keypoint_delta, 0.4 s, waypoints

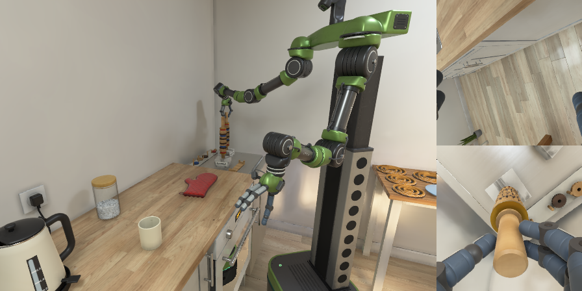R 65 306 1951, -1 100 0, -85 -1 -53, 21, tips 0 -21 144, 12 18 146, -12 17 146. L 110 417 654, -54 74 -41, 59 68 44, 126, tips 0 75 145, 12 -74 147, -12 -74 147. Base. Camera 1513, 0 28 96, 100 1 0

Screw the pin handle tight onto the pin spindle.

R499495499467499516539500486t500501502i500498501m500498501 L501500499500501500500501499 B500500500
